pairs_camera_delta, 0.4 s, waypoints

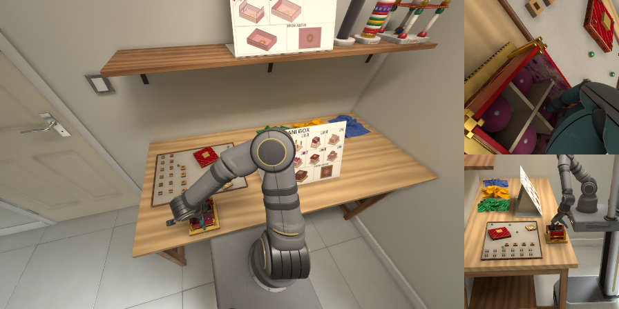R -111 258 645, 28 82 51, -5 -51 86, 61, tips 13 -11 103, 11 90 103, 6 36 62. Base. Camera 714, 0 -67 -75

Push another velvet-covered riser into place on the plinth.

position x=+0 y=-2 z=-4 rotation rx=-0.7 ry=+0.0 rz=+0.0 grip=-1 thumb thumb_x=+0 thumb_y=+0 thumb_z=+0 index index_x=+4 index_y=-1 index_z=+1 middle middle_x=+0 middle_y=+0 middle_z=-1 | base forward=+0 left=+0 turn_left=+0.0
